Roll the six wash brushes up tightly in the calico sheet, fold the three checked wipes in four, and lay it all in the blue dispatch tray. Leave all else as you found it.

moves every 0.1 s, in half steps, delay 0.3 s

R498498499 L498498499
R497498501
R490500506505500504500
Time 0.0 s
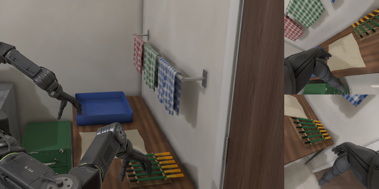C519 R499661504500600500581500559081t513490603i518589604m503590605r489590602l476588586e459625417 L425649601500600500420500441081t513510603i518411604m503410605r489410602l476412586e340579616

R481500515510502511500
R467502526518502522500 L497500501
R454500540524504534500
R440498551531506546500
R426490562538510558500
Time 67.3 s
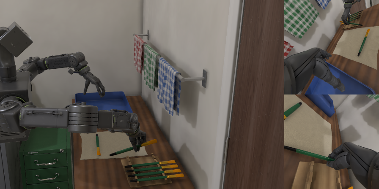C519 R500683588511599497530499595000t513534605i520544605m506543606r492534555l482533550e456612505 L441651676500600500406500533081t513510603i518411604m503410605r489410602l476412586e353624714

Rl500500498
Rr500500498
Rr500500498l500500498
Rr500500498
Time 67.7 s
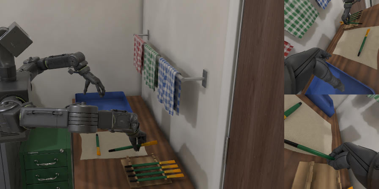C519 R500683588511599497530499595000t514539603i520543604m505540604r492534552l482534547e456612505 L441651676500600500406500533081t513510603i518411604m503410605r489410602l476412586e353624714

Rr500500498l500501498
Rr500500498
Rr499501498l500501498
hold
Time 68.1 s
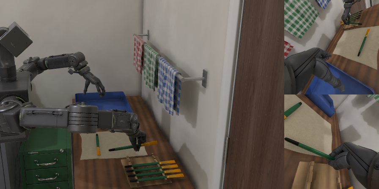C519 R500683588511599497530499595000t513539603i520543604m505540604r492534550l482534545e456612505 L441651676500600500406500533081t513510603i518411604m503410605r489410602l476412586e353624714

hold
R497498501r500501499
R495498502499504502500
R490496506499508502500r500501499e503486512
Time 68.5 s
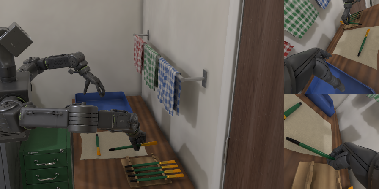C519 R500683588511599497530499595000t513539603i520544604m505540604r491534548l482535543e456612505 L441651676500600500406500533081t513510603i518411604m503410605r489410602l476412586e353624714

R487496509500512504500r500501500e504484515
R484494515500514504500e504484515
R481494517501518507500r500501500e506494516
R479492521501520507500e505496513
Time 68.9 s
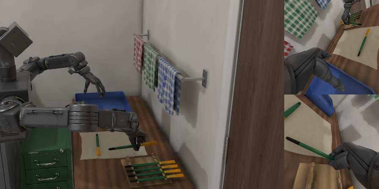C519 R499682589511599496532500595000t513539603i520544604m505540604r492535547l482535543e456611506 L441651676500600500406500533081t513510603i518411604m503410605r489410602l476412586e353624714

R479492521501522507500e505498513
R478490523501522507500e506498516
R477492520501522507500
R477492520501522507500
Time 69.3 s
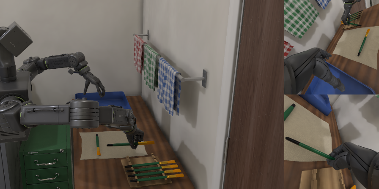C519 R496682592506600496541501591000t513539603i520544604m505540604r492536547l482535543e457609508 L441651677500600500406500533081t513510603i518411604m503410605r489410602l476412586e353624714

R477492520501522507500
R476492522501520507500
R476494522501520507500
R474496521501522507500
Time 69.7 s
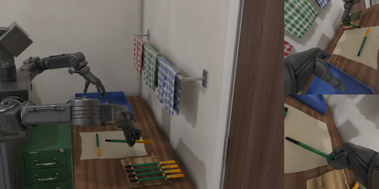C519 R492680595502600496553503585000t513539603i520544604m505540604r492536547l482535543e458608510 L441651677500600500406500533081t513510603i518411604m503410605r489410602l476412586e353624714

R473498520501522507500
R469500518499524506500
R467502517500524504500
R466502519501524503500e506496525
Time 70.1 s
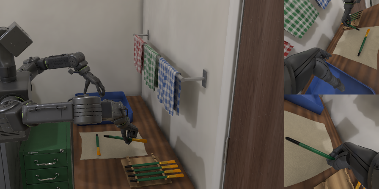C519 R488680599497600496562505578000t513539603i520544604m505540604r492536547l482535543e459608513 L441651677500600500406500533081t513510603i518411604m503410605r489410602l476412586e353624714

R466504519501522503500e506496525
R467502517503522504500e506498529
R467504517502522505500
R467504517502524505500
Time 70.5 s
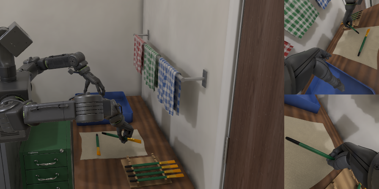C519 R483680602494600497572507569000t513539603i520544604m505540604r492536547l482535543e460607517 L441651677500600500406500533081t513510603i518411604m503410605r489410602l476412586e353624714

R466504519500524504500
R466502519501524503500
R466502519501524503500
R467504517501524503500
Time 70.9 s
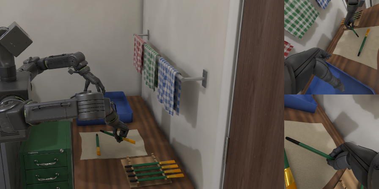C519 R478681606491600499580508559000t513539603i520544604m505540604r492536547l482535543e460607521 L441651677500600500406500533081t513510603i518411604m503410605r489410602l476412586e353624714

R465504517500524504500
R464504518500522504500
R466502519503522504500
R467502517503524504500e501494545
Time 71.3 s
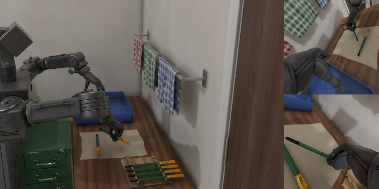C519 R473682609489599500588509547000t513539603i520544604m505540604r492536547l482535543e461608526 L441651677500600500406500533081t513510603i518411604m503410605r489410602l476412586e353624714

R467502517501524503500e500486542
R467504517500524504500e499488544
R467504517500524504500
R467504517500522504500
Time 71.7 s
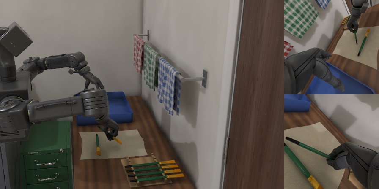C519 R467682613487599503593511536000t513539603i520544604m505540604r492536547l482535543e462608532 L441651677500600500406500533081t513510603i518411604m503410605r489410602l476412586e353624714

R470506517501520503500e498496541
R474510512501516503500e495488538
R480514510502512501500e494488535
R483516507502508501500e495494529
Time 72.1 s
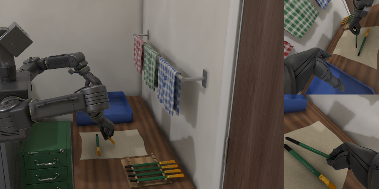C519 R462683616485599504596513523000t513539602i520544604m505540604r492536547l482535543e462607539 L441651677500600500406500533081t513510603i518411604m503410605r489410602l476412586e353624714

R488518506500506500500e499504520
R489520504
R490522502500504500500
R490522502
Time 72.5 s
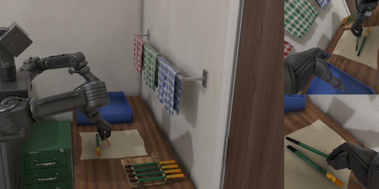C519 R459685618485599506598514516000t513539602i520544604m505540604r492536547l482535543e461605545 L441651677500600500406500533081t513510603i518411604m503410605r489410602l476412586e353624714

R492520503
R495514502500502500500
R496510500
hold
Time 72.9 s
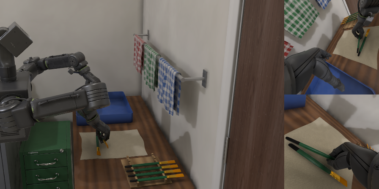C519 R457689619485599506598514514000t513539602i520544604m505540604r492536547l482535543e461608548 L441651677500600500406500533081t513510603i518411604m503410605r489410602l476412586e353624714

hold
hold
hold
R498500499500502500500t501512495m499494497
